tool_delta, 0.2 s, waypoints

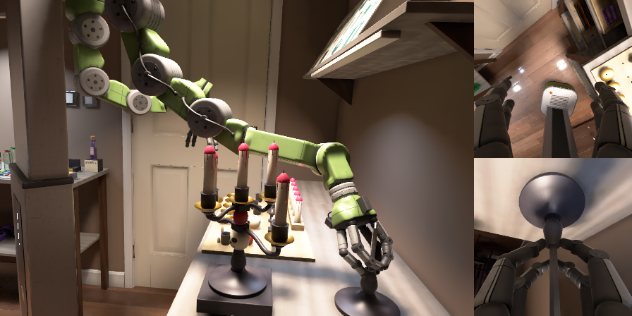R 294 319 619, 28 77 -58, 90 -1 43, 18, tips 18 -17 146, 18 17 146, -18 6 143, -18 -6 143. L -151 205 1461, 0 100 0, 76 0 -65, 126, tips 18 74 147, 18 -74 147, -18 -74 147, -18 74 147. Base. Camera 1217, 1 17 99, 100 -4 0

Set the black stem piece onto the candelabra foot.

R504500504500500500485t500511496i500483494m500495498r500505498 L500500500500500500500 B500500500
